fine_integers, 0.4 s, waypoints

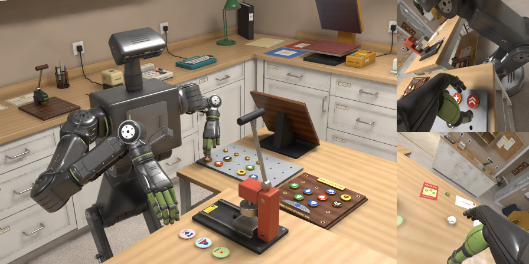R 503 -204 1115, 0 0 -100, 100 0 0, 96, tips 15 -12 123, 21 106 124, 4 106 125, -13 107 122, -28 104 102. L -112 418 864, 0 0 -100, -70 71 0, 51, tips 15 -14 124, 24 -80 125, 7 -80 126, -10 -40 66, -21 -39 60. Base. Camera 1467 -764 1822, -75 53 -40, 59 80 -4
50337,-20426,111478,-22208,-22213,10,9600,1496,-1207,12305,2111,10567,12423,396,10634,12532,-1254,10670,12162,-2814,10436,10222,-11178,41796,86441,-11955,29011,10,5082,1472,-1415,12432,2365,-7968,12528,657,-8026,12566,-993,-4006,6576,-2150,-3871,5990,0,0,0

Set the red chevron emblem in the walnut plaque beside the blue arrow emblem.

50352,-20481,111465,-22207,-22210,23,9600,1492,-1200,12307,2112,10562,12425,393,10631,12533,-1256,10666,12164,-2816,10434,10224,-11029,41327,82407,-11831,29058,6,5099,1479,-1471,12433,2385,-8022,12514,656,-7968,12549,-998,-3998,6569,-2160,-3875,5959,-1,4,1
